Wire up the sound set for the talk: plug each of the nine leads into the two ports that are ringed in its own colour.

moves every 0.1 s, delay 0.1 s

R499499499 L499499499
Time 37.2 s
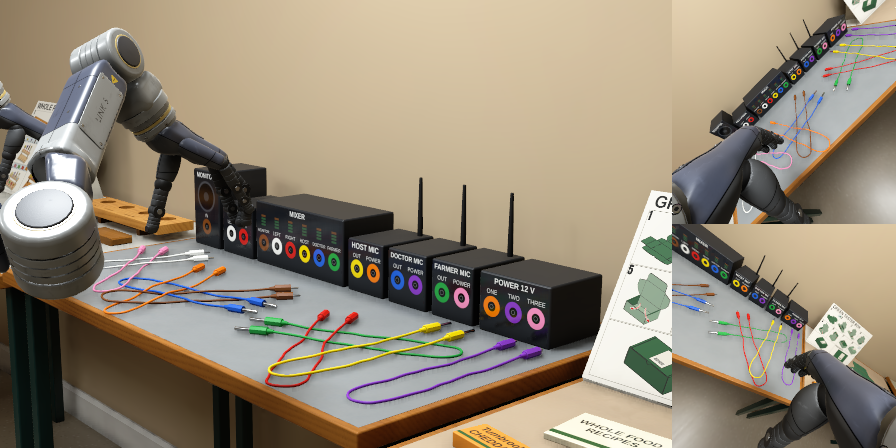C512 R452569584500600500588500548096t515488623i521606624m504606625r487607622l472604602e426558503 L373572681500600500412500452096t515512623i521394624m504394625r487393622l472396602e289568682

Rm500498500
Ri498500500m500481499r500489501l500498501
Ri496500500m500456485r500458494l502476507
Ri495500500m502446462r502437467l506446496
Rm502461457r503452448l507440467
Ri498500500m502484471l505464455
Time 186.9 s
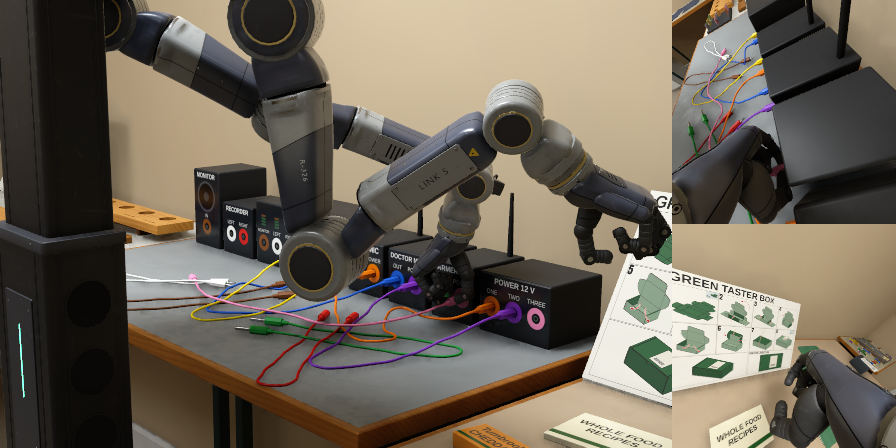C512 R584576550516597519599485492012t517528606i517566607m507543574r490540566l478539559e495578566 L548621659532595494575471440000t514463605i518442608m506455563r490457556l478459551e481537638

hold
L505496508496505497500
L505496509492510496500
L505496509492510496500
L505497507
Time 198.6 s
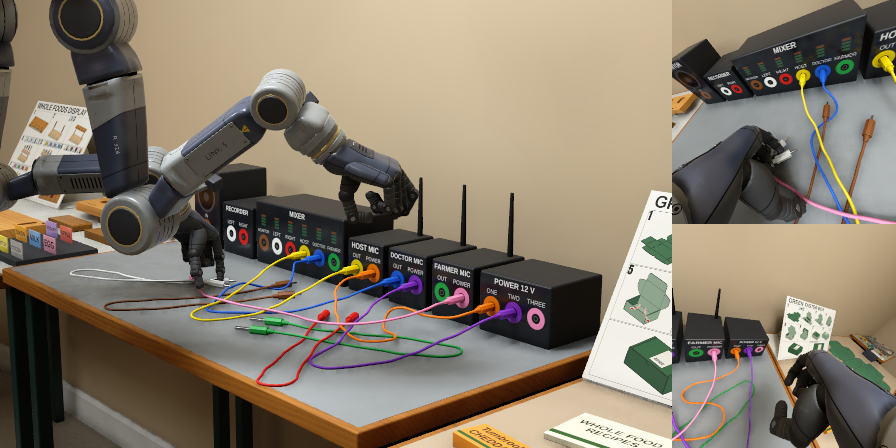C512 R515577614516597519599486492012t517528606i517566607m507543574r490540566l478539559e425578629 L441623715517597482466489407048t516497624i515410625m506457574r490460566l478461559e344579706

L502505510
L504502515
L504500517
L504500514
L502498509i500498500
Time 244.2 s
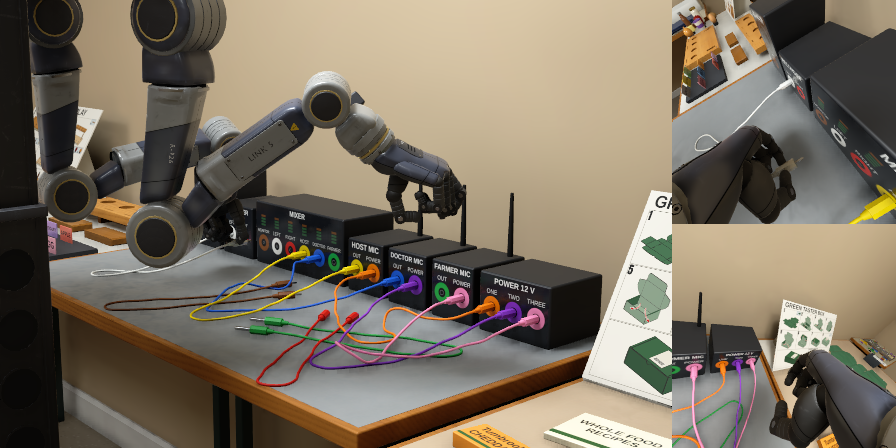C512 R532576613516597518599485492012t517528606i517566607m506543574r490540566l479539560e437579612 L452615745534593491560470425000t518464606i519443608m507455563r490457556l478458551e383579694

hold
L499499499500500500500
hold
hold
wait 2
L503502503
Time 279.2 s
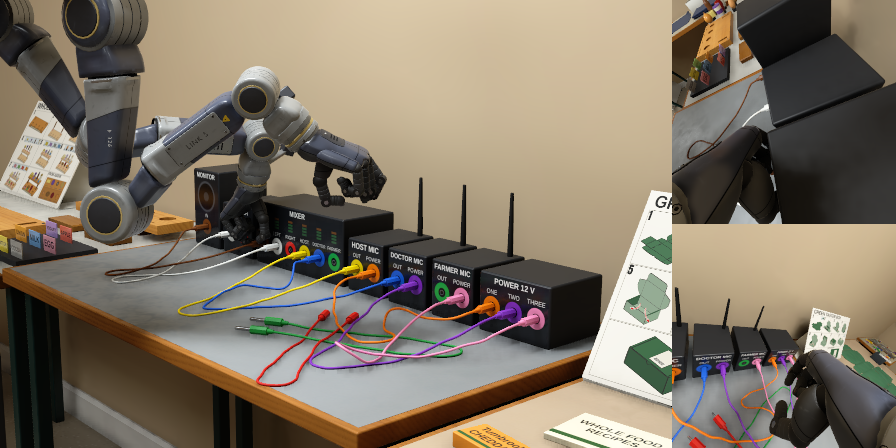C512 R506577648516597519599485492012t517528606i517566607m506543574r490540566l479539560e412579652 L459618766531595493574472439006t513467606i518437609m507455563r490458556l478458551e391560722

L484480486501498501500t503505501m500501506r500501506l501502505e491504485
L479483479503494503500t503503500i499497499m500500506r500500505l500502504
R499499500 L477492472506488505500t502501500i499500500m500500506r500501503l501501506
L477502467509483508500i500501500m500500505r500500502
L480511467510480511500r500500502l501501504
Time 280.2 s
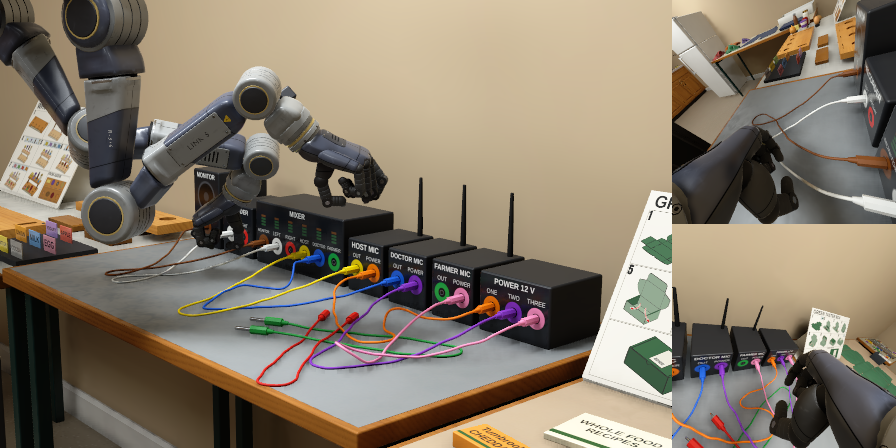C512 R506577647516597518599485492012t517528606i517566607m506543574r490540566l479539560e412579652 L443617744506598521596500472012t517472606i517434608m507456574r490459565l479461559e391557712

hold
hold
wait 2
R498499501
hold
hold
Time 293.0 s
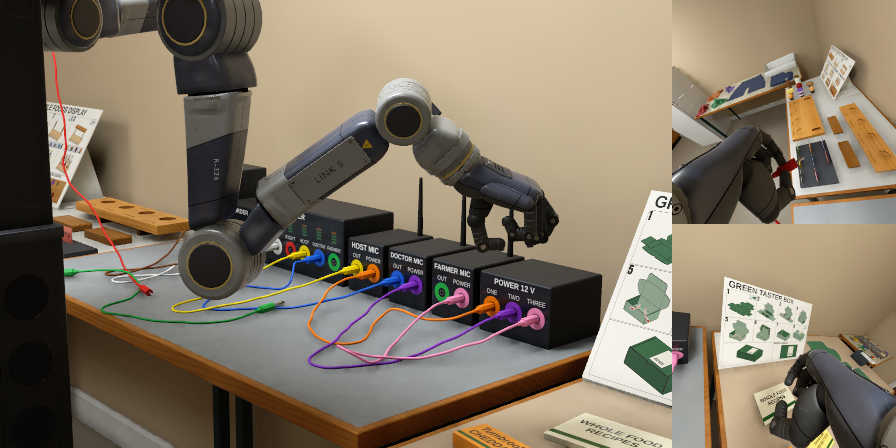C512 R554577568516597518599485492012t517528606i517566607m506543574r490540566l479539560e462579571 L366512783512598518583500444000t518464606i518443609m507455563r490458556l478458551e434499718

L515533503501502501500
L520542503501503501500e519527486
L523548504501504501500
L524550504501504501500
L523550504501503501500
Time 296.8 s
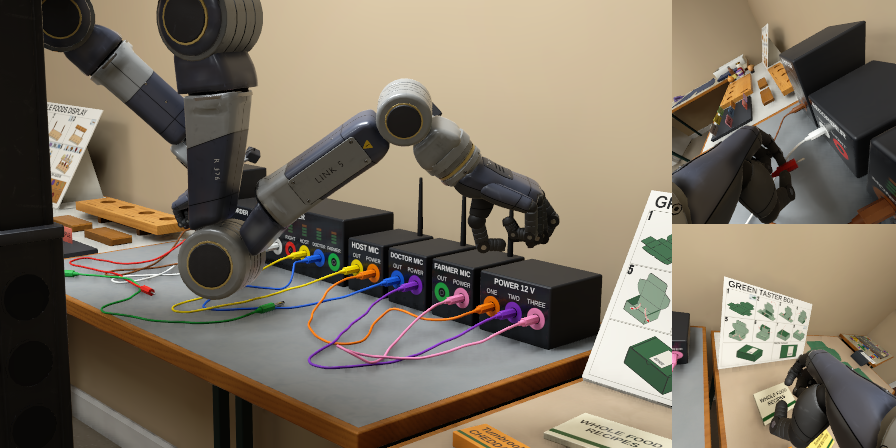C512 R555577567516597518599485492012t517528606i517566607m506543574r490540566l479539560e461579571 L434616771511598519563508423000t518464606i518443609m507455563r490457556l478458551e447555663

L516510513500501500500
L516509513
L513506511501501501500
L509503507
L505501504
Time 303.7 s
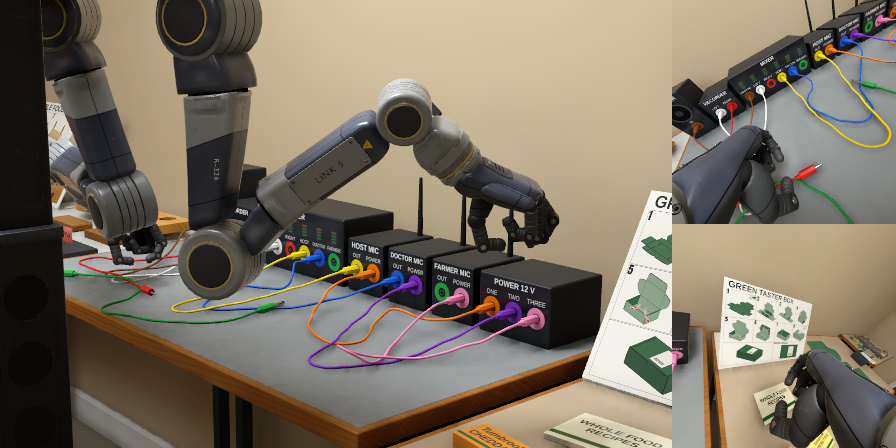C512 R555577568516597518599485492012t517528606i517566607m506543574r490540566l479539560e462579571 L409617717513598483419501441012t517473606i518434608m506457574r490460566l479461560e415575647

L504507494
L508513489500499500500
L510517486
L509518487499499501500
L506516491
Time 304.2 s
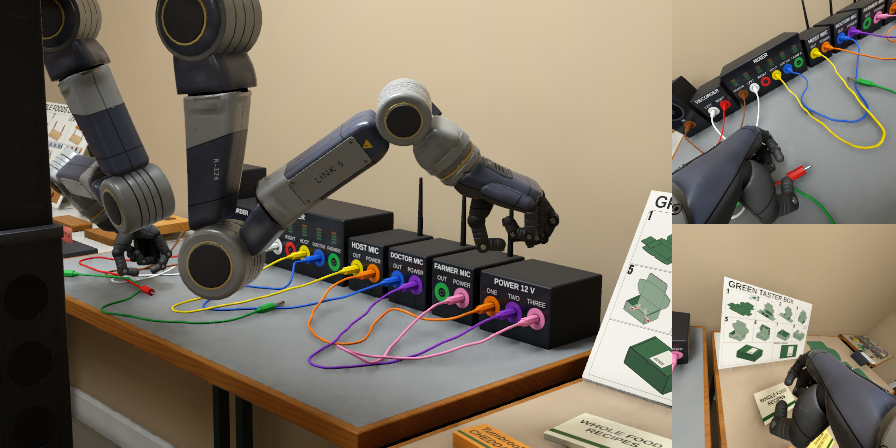C512 R555577567516597518599485492012t517528606i517566607m506543574r490540566l479539560e462579571 L412624712513598483420500440012t517473606i518434608m506457574r490460566l479461560e425571645

L502513496
L499511500
L496507503
L495504504
L495502504
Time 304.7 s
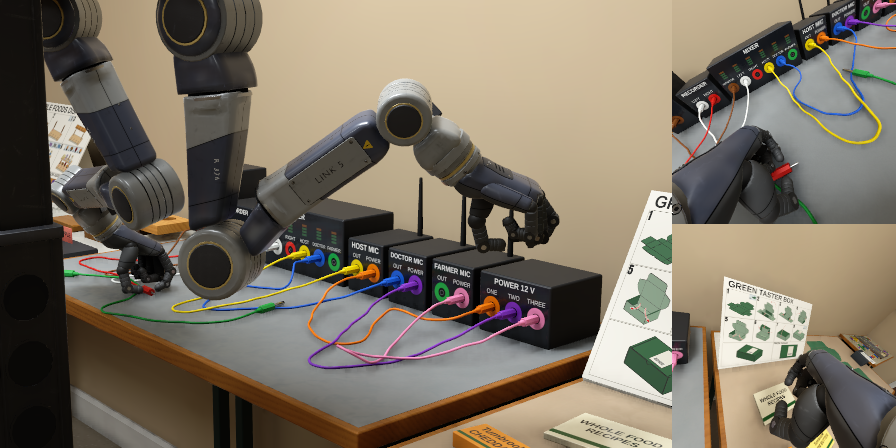C512 R555577567516597518599485492012t517528606i517566607m506543574r490540566l479539560e462579571 L413630711513598482420499440012t517473606i518434608m506457574r490460566l479461560e424572645

L497501503t500496500i500505500
Lt500495500
Li501506500
Lt500497500i501506500
L499500500i501506500
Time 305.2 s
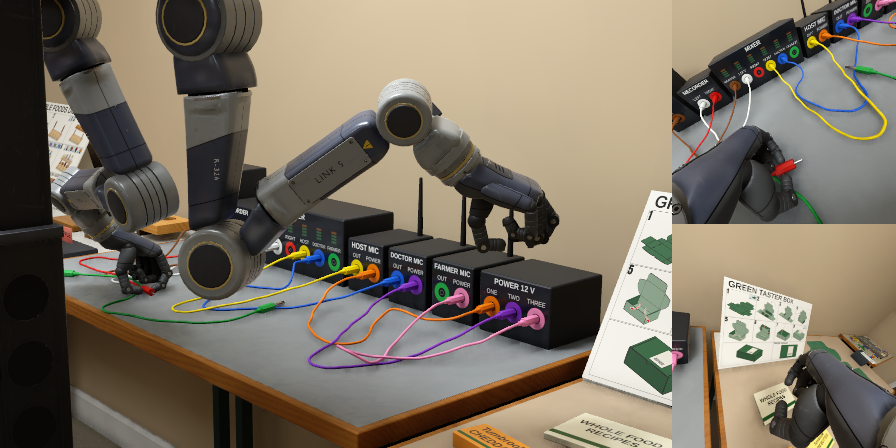C512 R555577567516597518599485492012t517528606i517566607m506543574r490540566l479539560e462579571 L412630712513598482420499440005t518468606i518440608m506457574r490460566l479461560e423572645

Lt500498500i500501499
Lt501492496i502510494m500500499r500500499l500500499
Lt502482489i504519487m500500497r500500497l501500497
Lt503475483i505524481e496501497
Li505523482m500500497r500500497l501499497e491502494
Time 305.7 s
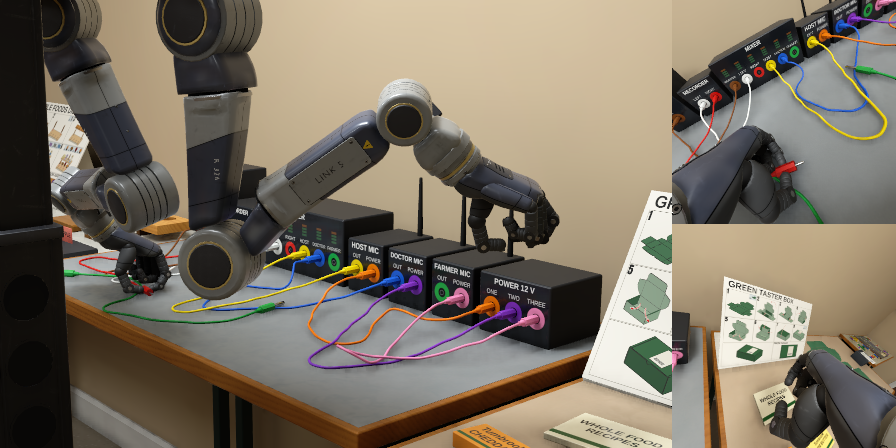C512 R555577567516597518599485492012t517528606i517566607m506543574r490540566l479539560e462579571 L412630712513598482420499439001t518466606i519444607m506457572r490460564l479461558e423572645

Lm500500497r500500497e488503492
Lm500500497r500500497l500500498e487504491
Lm500500497r500500497l500500498e487504491
Le487503492
L499498500m500500497r500499497l500499498
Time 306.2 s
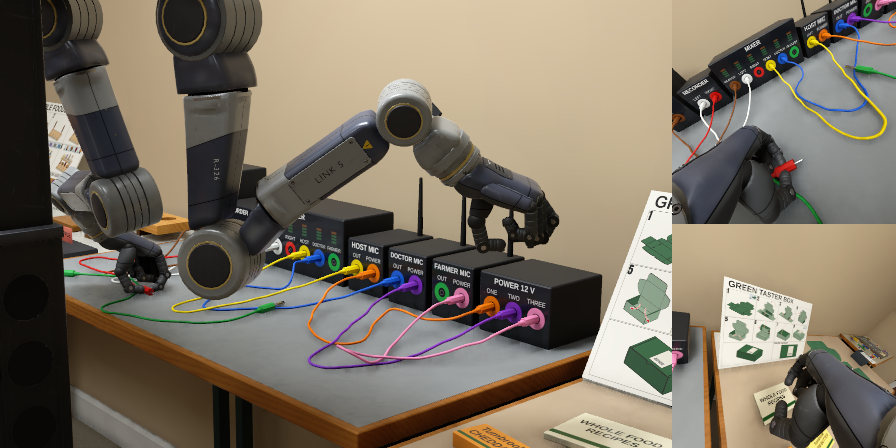C512 R555577567516597518599485492012t517528606i517566607m506543574r490540566l479539560e462579571 L412630712513598482420499439000t518465606i519443608m506457567r490460560l479460554e416574641

L499496500
L500490500i506524482m500500497l500499498
L500483499m500499498r500499499e499500498
L502477501500497500500e501499496
L507472504500492500500e506497495
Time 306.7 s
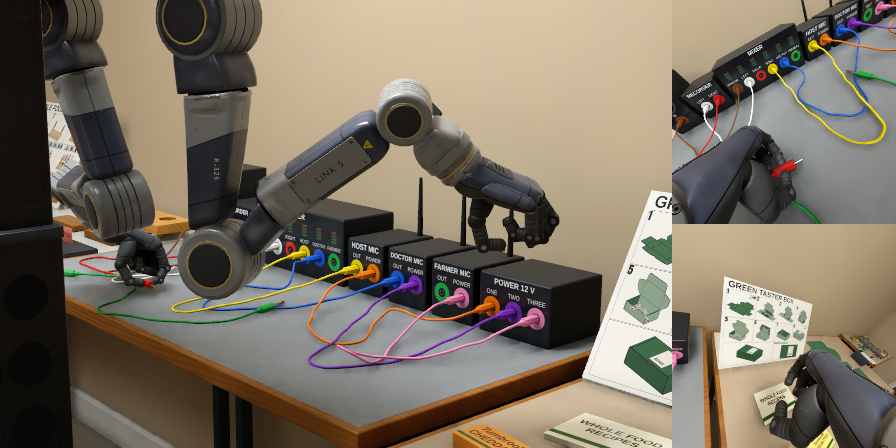C512 R555577568516597518599485492012t517528606i517566607m506543574r490540566l479539560e462579571 L412624712513598482421499439000t519465606i518443608m506456564r490459557l478459551e415574640

L514471508500485500500m500499499r499499499
L522473512499477501500
L528477514498470502500
L530483515498466502500
L529489514498464501500e541467482
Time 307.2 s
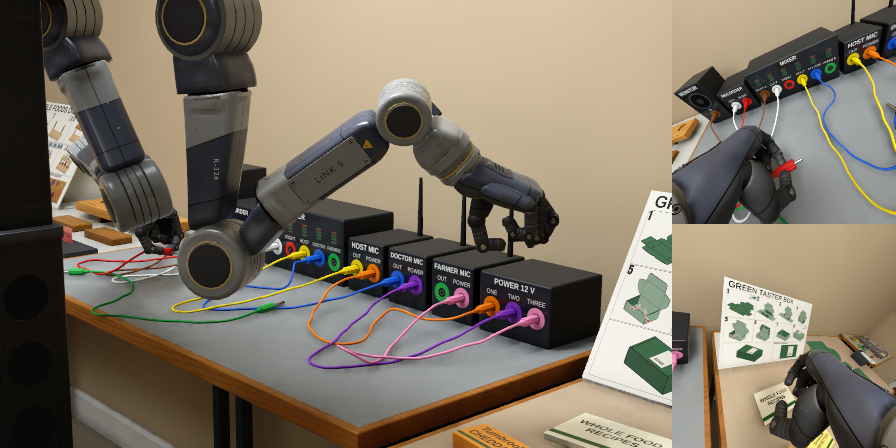C512 R555577568516597518599485492012t517528606i517566607m506543574r490540566l479539560e462579571 L424611718517598486451496413001t519465606i518443608m506455563r490458556l478459551e430566632

L528494513498463501500
L527499513498464501500
L528503514498465500500
L529506515498467500500
L529508516498472500500
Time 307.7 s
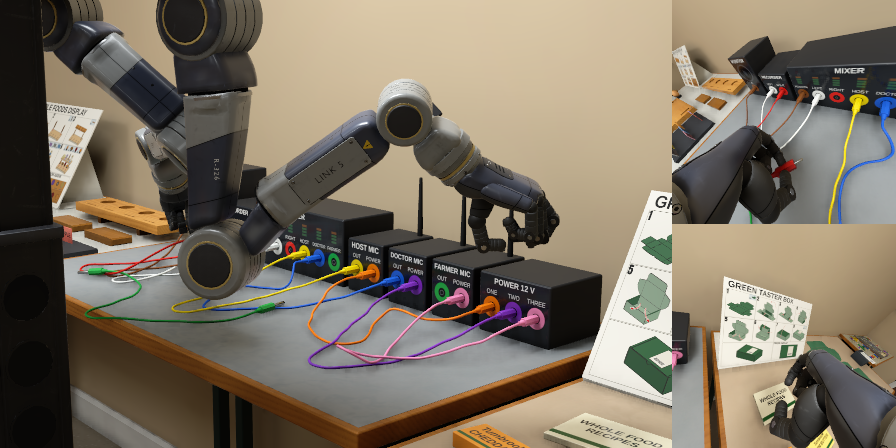C512 R555577567516597518599485492012t517528606i517566607m506543574r490540566l479539560e461579571 L439609726522597495516491402001t518465606i518443608m506455562r490458556l478459551e456538632

L528509516498476500500
L525508514499481500500e525443543
L522506512500485500500e513462533
L519506511500487499500e504488519
L516505511500488499500
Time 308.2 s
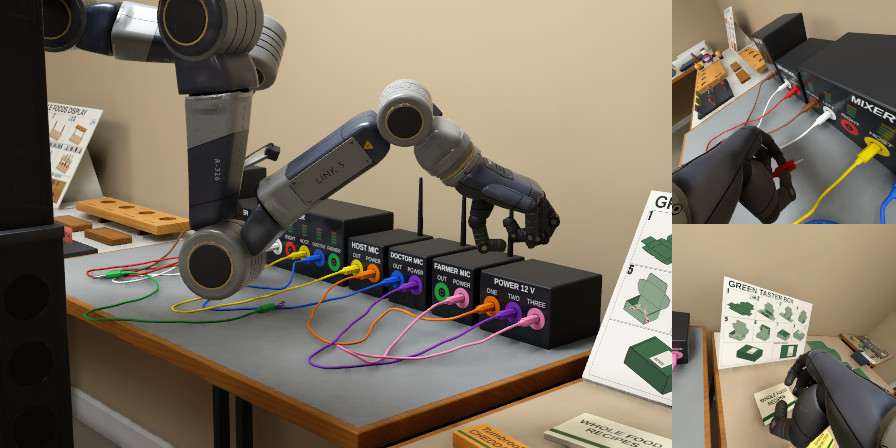C512 R555577568516597518599485492012t517528606i517566607m506543574r490540566l479539560e462579571 L454614734523597502552489415001t518465606i518443608m506455562r490458556l478459551e467515649

L512505509499490500500
L508504506499492500500
L503502503
hold
L499499499500500500500
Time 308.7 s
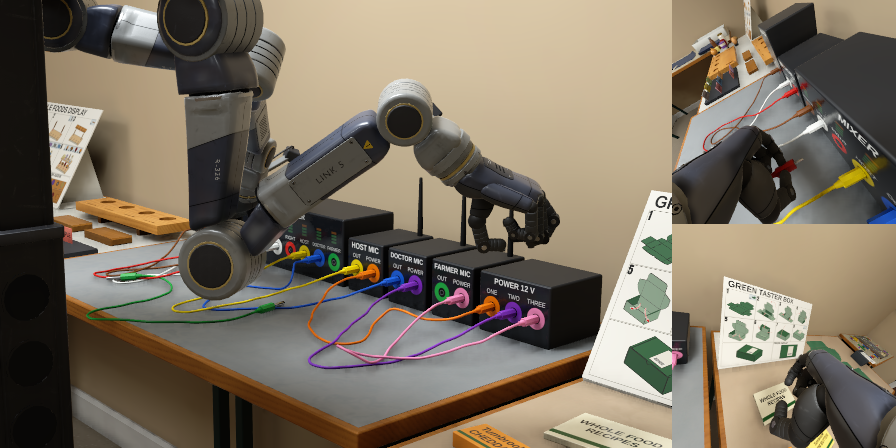C512 R555577567516597518599485492012t517528606i517566607m506543574r490540566l479539560e462579571 L459616738524597504563488423001t518465606i518443608m506455562r490458556l478459551e466521648

hold
hold
L498500500
hold
L501501503
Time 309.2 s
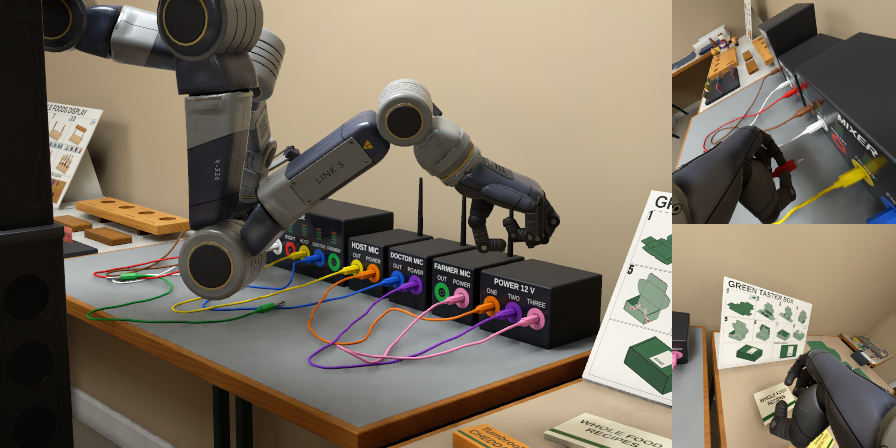C512 R555577567516597518599485492012t517528606i517566607m506543574r490540566l479539560e462579571 L459616737523597504563488423001t518465606i518443608m506455562r490458556l478459551e466521648

L504503506
L510507510
L515510515
L516510516
L514507515
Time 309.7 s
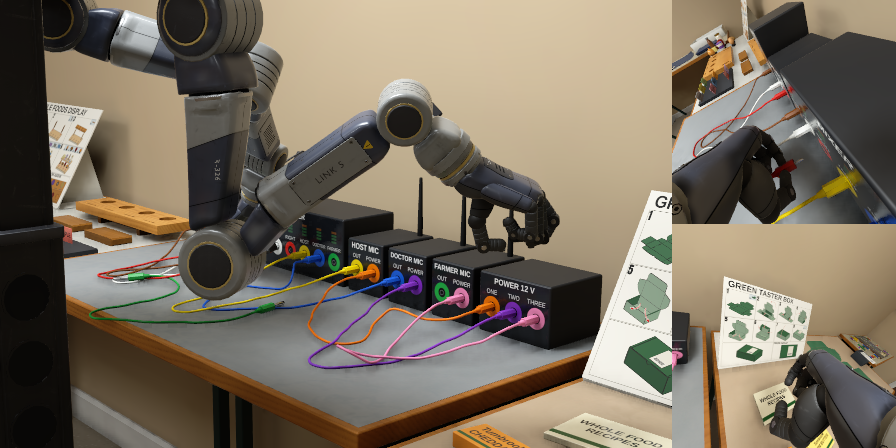C512 R555577567516597518599485492012t517528606i517566607m506543574r490540566l479539560e462579571 L466620743523597504563488423001t518465606i518443608m506455562r490458556l478459551e464528652

L510504511500501500500
L506501506
L504499504
L504499504
L504500504500498500500
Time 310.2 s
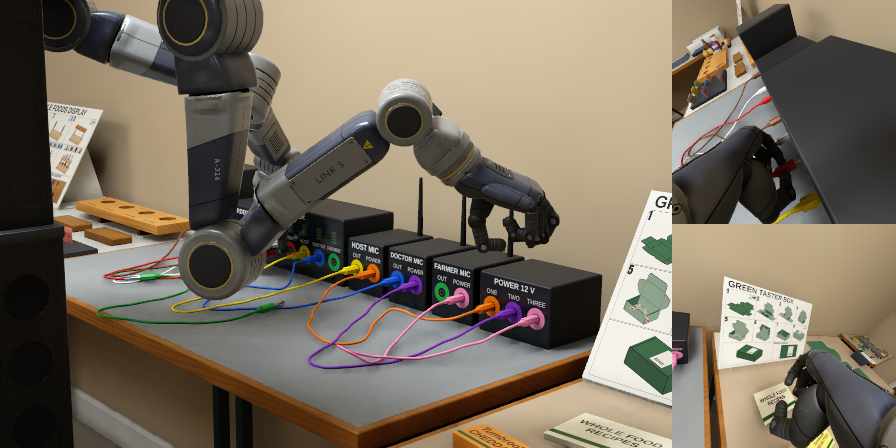C512 R555577567516597518599485492012t517528606i517566607m506543574r490540566l479539560e462579571 L470621747523597504562488423001t518465606i518443608m506455562r490458556l478459551e463531656

L504499504500496500500
L506499504500494500500e499502507
L506500505500492501500
L507499505499491500500
L506499505499491500500t503477484i506524480r500499500
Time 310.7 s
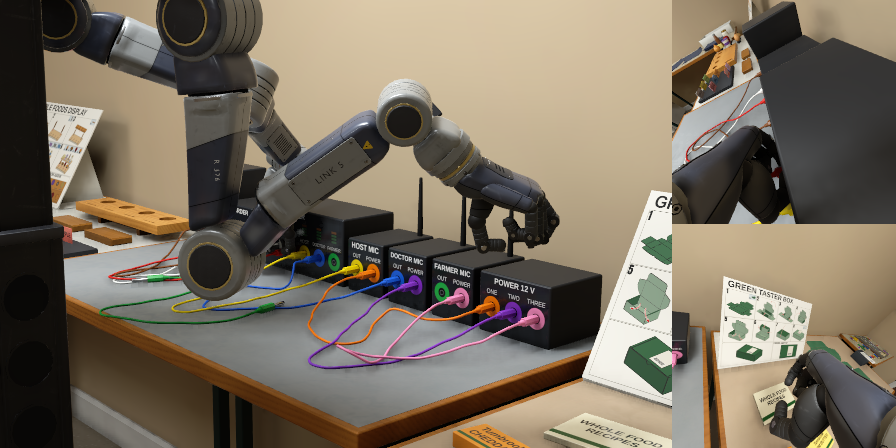C512 R555577567516597519599485492012t517528606i517566607m506543574r490540566l479539560e462579571 L473621748521598506572488431001t517465606i518443608m506455562r490458556l478459551e462533659

L508499506500492500500
L509499506500493500500
L510498506500496500500
L508499506
L508499505500500499500
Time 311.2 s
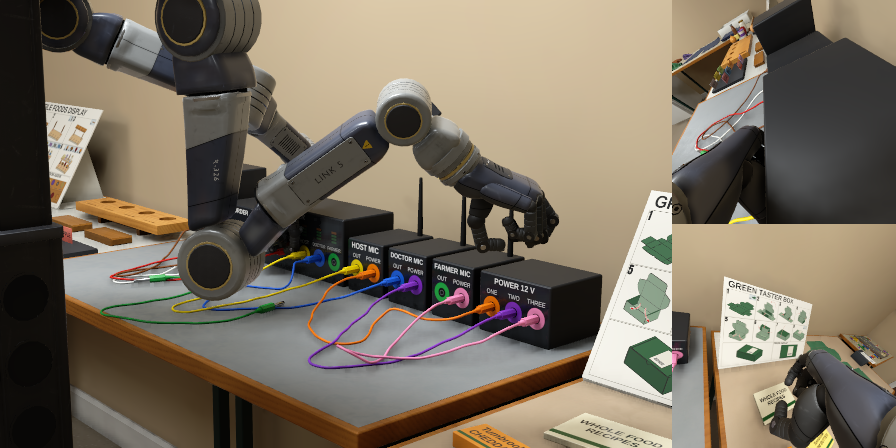C512 R554577567516597519599485492012t517528606i517566607m506543574r490540566l479539560e462579571 L474621750519598507579489439000t514464605i518443608m506455562r490457556l478459551e461535663

hold
hold
R497504505500503500500 L503499503500500500500
R493509510500507501500 L499500501t506482490i505520487
R487517518500513502500 L498500501500500500500t502494497i502508497
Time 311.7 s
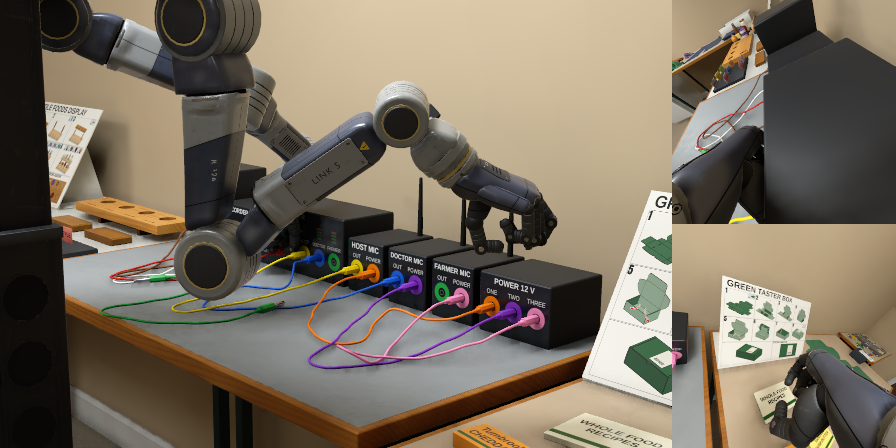C512 R553579569516597518598486487012t517528606i517566607m506543574r490540566l479539560e458579573 L474621750519598507579489440000t514464606i518443608m506455562r490457556l478459551e461535663

R480524524501518503500 Lt500501500i500499500
R474530529501521503500 L499498500t500502500i500498500
R471534533501522503500 L498495499t500503500i499497500
R471535535502520503500 L494488496t500504500i499497499e505489494
R472536534503518503500 L491482492t501507501i499493499m500501505r500500503l500501503
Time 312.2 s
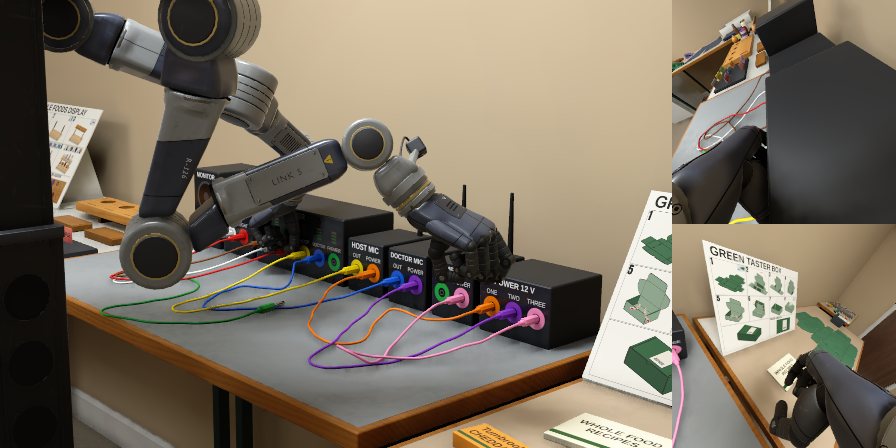C512 R541595586516598514587492452012t517528606i517566607m506543574r490540566l479539560e436576578 L473618750519598507579489440006t514468606i518439609m506455562r490457556l478459551e462532661

R472537532503515502500e478491502 L486477488500501500500t502504500m500501506r500500504
R472536531502512502500e483493502 L478475484500503500500t503502500m500500506r500501504l501502504
R475532529502509503500e490496501 L469474481501509501500i500499500m500500506r500503504l501501504
R479527525502506502500 L463476479502513502500m500501505r500503504l501501504
R486518516502503501500 L464480481502515502500t501500500m500501504r500502503l500500503e504473480
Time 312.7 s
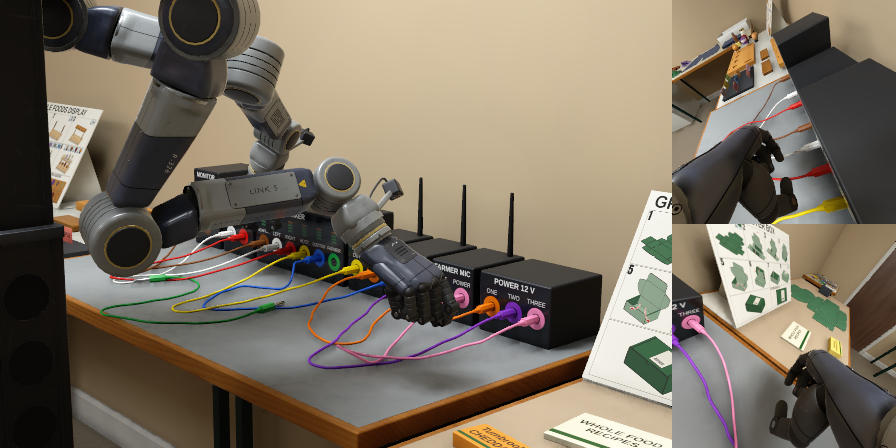C512 R527614602515598515576498435012t517528606i517566607m506543574r490540566l479539560e427572578 L460605741519598507572491431012t516473606i517434608m506456572r490460563l479461557e466521647

R492509508502501501500 L467483485502516501500r500500502e506461496
R495505505501501501500 L470485487501516501500r500500502l500500501e506455510
R497504504 L473487489501515502500e504465510
L475489490502513502500r500500501e501488500
L476490492502512502500e498514485
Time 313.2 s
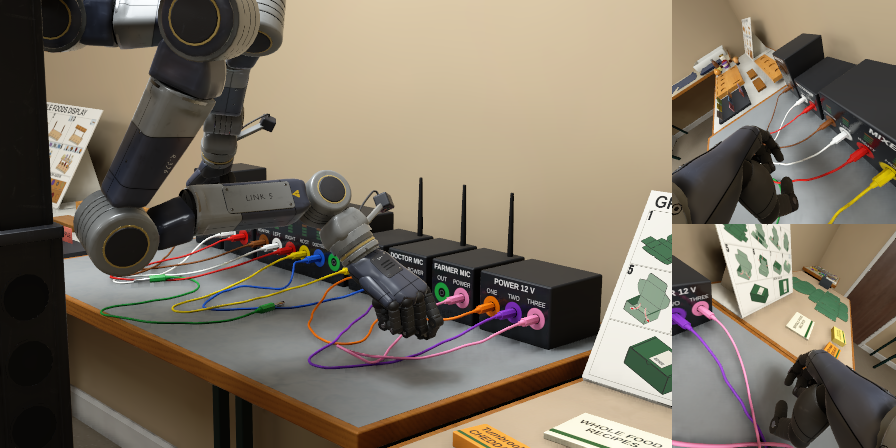C512 R525617606514598516575500434012t517528606i517566607m506543574r490540566l479539560e427572578 L444598734519598504550494414012t517473606i517434608m506457574r490460566l478461559e467504647

L478490492502513502500e494535477
L479488493502515501500e490546475
L472485493502521500500
L466481494503529500500
L466478497505534499500
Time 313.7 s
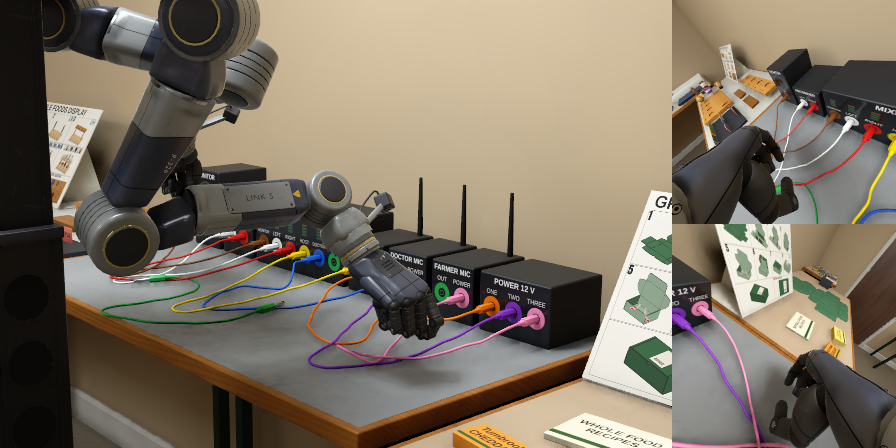C512 R525617605514598516575500434012t517528606i517566607m506543574r490540566l479539560e427572578 L430590731517598502517499401012t517473606i517434608m506457574r490460566l478461559e460532637

L468478500506535498500
L472481503505535498500e471552557
L476484506504535498500e468541567
L481486511504535497500e462533568
L485489513503532497500e458526560
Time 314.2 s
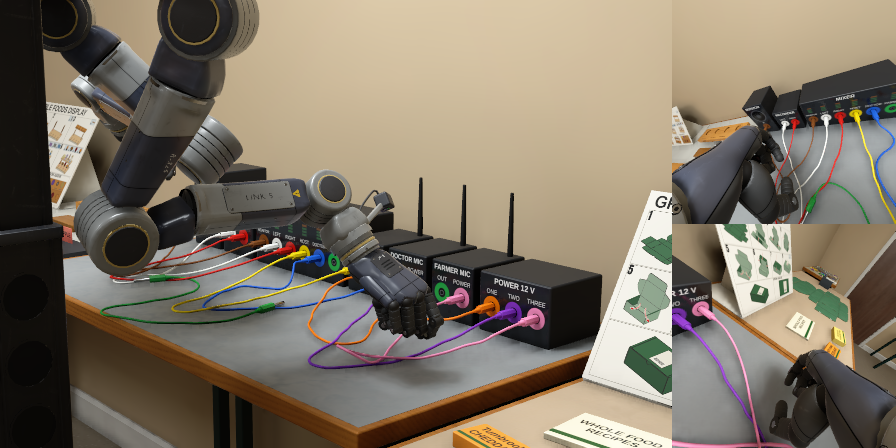C512 R525617606514598516575500434012t517528606i517566607m506543574r490540566l479539560e427572578 L417580733520598500453509412012t517473606i517434608m506457574r490460566l478461559e443559665

L490493512502524497500e466516543
L494495509502517498500e467514524
L496494509502514498500e455522510
L497496508501512498500e447525502
L498498505501510498500e455518500
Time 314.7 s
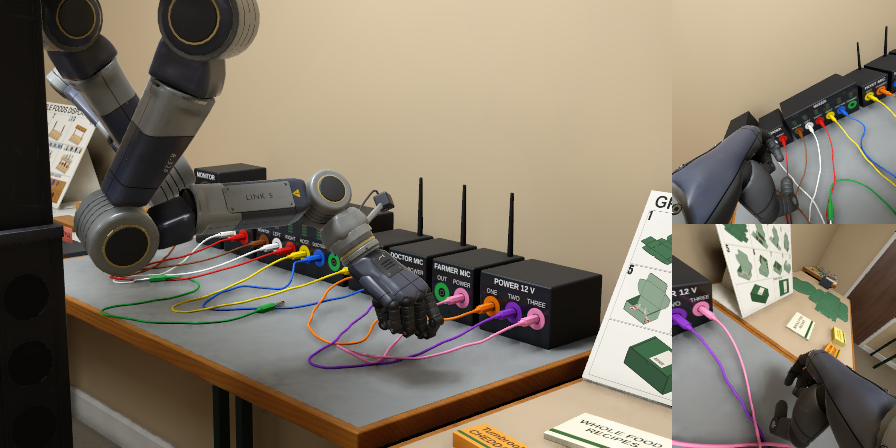C512 R525617606514598516575500434012t517528606i517566607m506543574r490540566l479539560e427572578 L413577739522597495426514434012t517473606i517434608m506457574r490460566l478461559e420571677

L499499502500507498500e471510500
L500499500500504499500
hold
hold
hold
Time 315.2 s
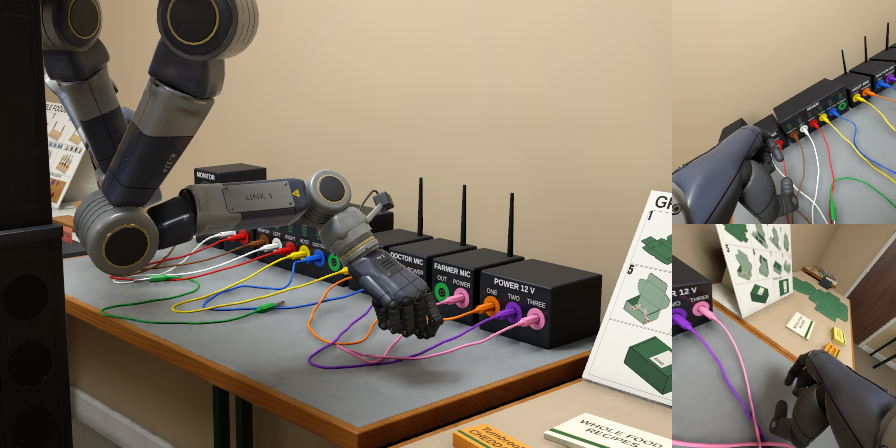C512 R525617606514598516575500434012t517528606i517566607m506543574r490540566l479539560e427572578 L413577740523597493421515440012t517473606i517434608m506457574r490460566l478461559e412573678

hold
hold
R499500498
hold
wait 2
B500504500
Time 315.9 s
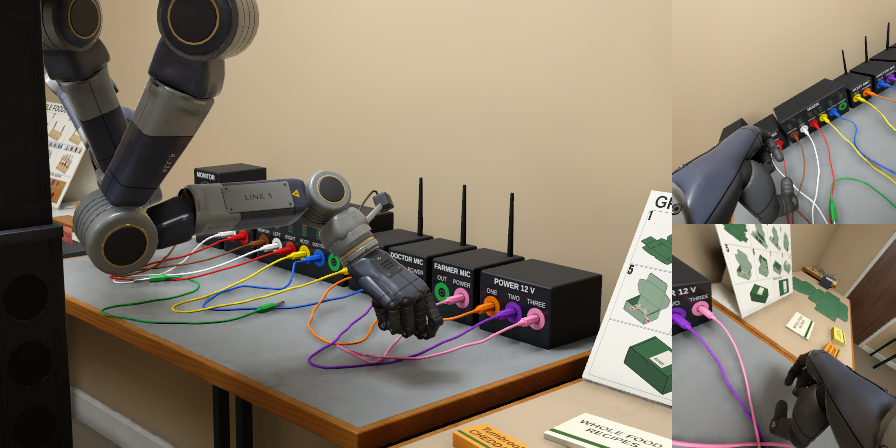C512 R525617605514598516575500434012t517528606i517566607m506543574r490540566l479539560e427572578 L413577740523597493422515440012t517473606i517434608m506457574r490460566l478461559e412573678

B500512500
B500522500
B500531500
B500539501
B500546501
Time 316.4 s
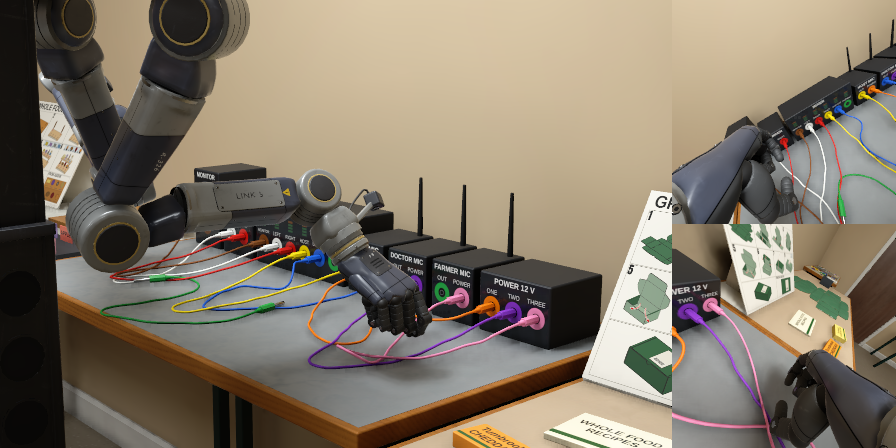C512 R518617613514598516575500434012t517528606i517566607m506543574r490540566l479539560e418572588 L407576748523597494422515440012t517473606i517434608m506457574r490460566l478461559e404573688

R499499500 B500552501
B500557500
B500560500
B500563500
L499500500 B499564501
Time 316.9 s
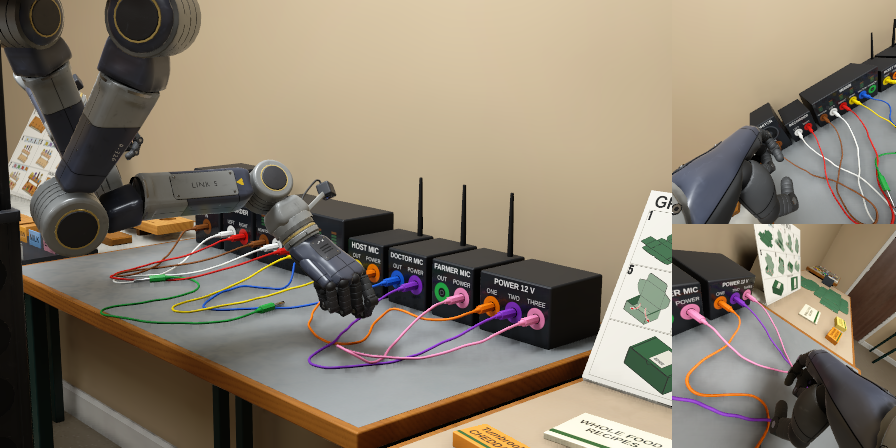C512 R499617637514598516575500434012t517528606i517566607m506543574r490540566l479539560e399572613 L387577772523597493422515440012t517473606i517434608m506457574r490460566l478461559e384573712

B499563501
B500561501
B500558500
B500553500
B500547501
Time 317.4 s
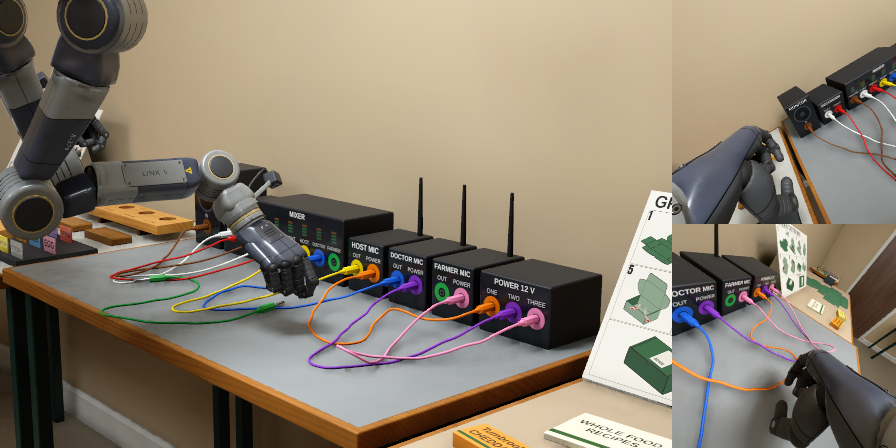C512 R477617663515598516575499434012t517528606i517566607m506543574r490540566l479539560e378572638 L365577798524597493422515439012t517473606i517434608m506457574r490460566l478461559e363573737

B500540501
B500532500
B500524500
B500515500
hold
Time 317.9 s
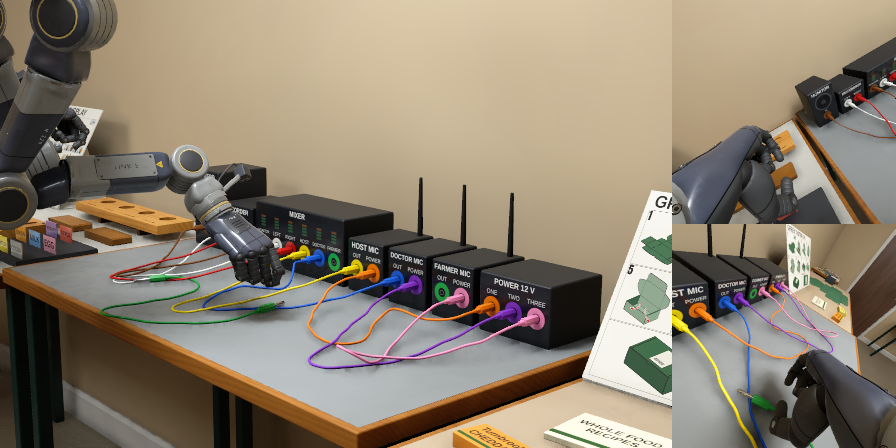C512 R466617678515598516575499434012t517528606i517566607m506543574r490540566l479539560e368572650 L353577812524597493422515439012t517473606i517434608m506457574r490460566l478461559e353573749

hold
hold
hold
hold
hold
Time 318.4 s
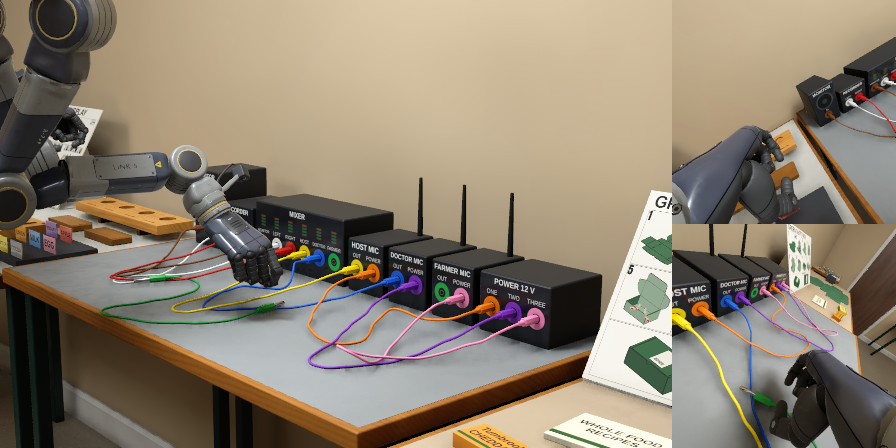C512 R466617678514598516575500434012t517528606i517566607m506543574r490540566l479539560e368572650 L354576812523597494422515439012t517473606i517434608m506457574r490460566l478461559e353573750

hold
hold
hold
R502504500
R503509502
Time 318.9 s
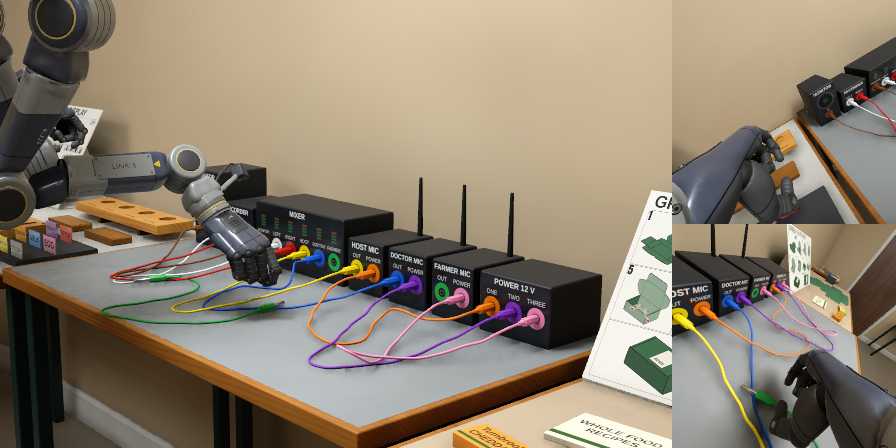C512 R465617678514598516575500434012t517528606i517566607m506543574r490540566l479539560e368572650 L353577812523597493422515439012t517473606i517434608m506457574r490460566l478461559e353573750

R505515504
R507519505501499500500
R506519504
R503516501
R500513501
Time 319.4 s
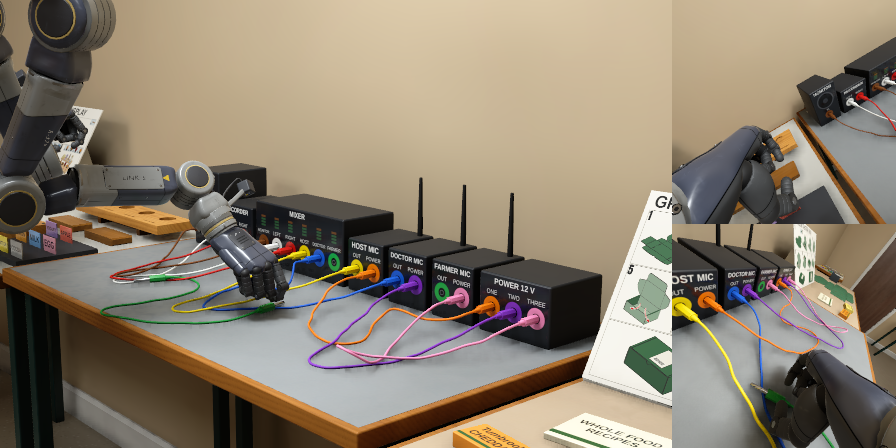C512 R468626680514598517576500435012t517528606i517566607m506543574r490540566l479539560e372574650 L353577812523597493422515439012t517473606i517434608m506457574r490460566l478461559e353573750

R499509500
R498505500
R499502499
R499501499
hold
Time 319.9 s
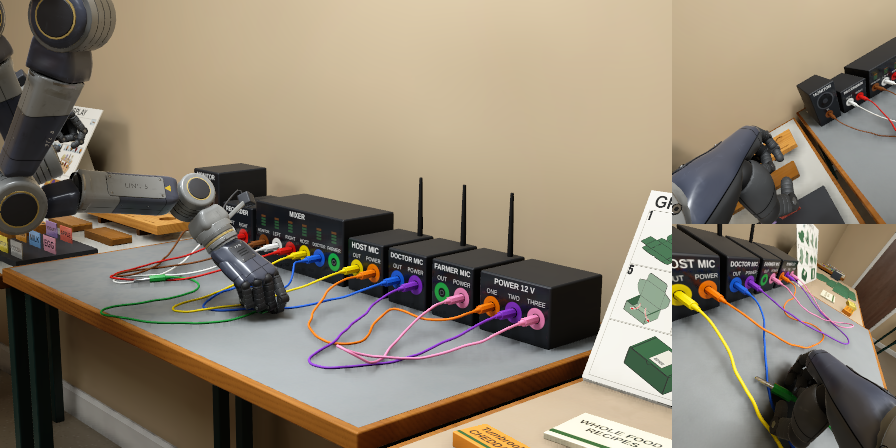C512 R468630681514598517576500435012t517528606i517566607m506543574r490540566l479539560e372574649 L353577812523597493422515439012t517473606i517434608m506457574r490460566l478461559e353573750

Rt500504500i500496500
hold
Ri500495500
Rt500502500i500495500
Rt500502500i500495500
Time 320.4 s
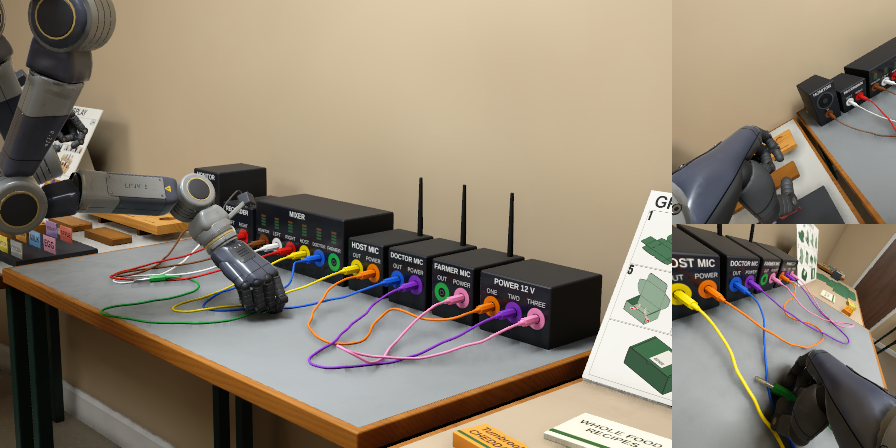C512 R468630681514598517576500435005t517532606i518561608m506543574r490540566l479539560e372574649 L353577812523597493422515439012t517473606i517434608m506457574r490460566l478461559e353573750

Rt500502500i500495500
Rt500501500i500499500
Rt501509496i502491495m500500499r500500499l500500499
Rt502519489i504482488m500500497r500500497l500500497
Rt504525484i506477483
